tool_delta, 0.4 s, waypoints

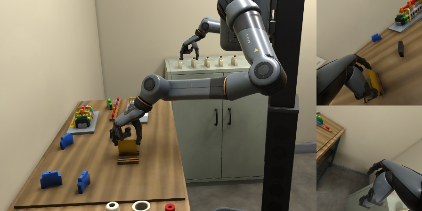R 167 374 1917, 0 100 1, -94 0 35, 47, tips 16 3 123, 27 89 125, 6 44 75, -13 40 67. L -129 485 1030, 0 100 -2, 99 0 13, 37, tips 16 -10 124, 27 -85 125, 6 -44 68, -13 -40 60. Base. Camera 546, -1 33 94, 100 5 0

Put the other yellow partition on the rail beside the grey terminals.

R500500500500500500499t500500500i500500500m500500500r500500500 L526503454500500500485t502487499i499513499m500500497r500499497 B500500500
